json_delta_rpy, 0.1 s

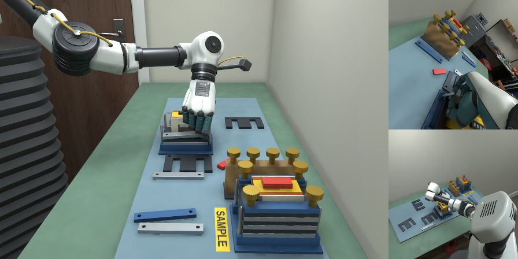R 274 -667 56, -1 11 -99, -80 -60 -6, 6, tips 18 32 107, 19 61 108, 7 45 63, -10 44 56, -22 42 51. Base. Camera -269 -1128 398, 68 61 -41, 67 -75 -1

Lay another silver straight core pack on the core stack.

{"arm": {"position": {"x": -0.4, "y": 0.1, "z": 0.2}, "grip": 0.00}}
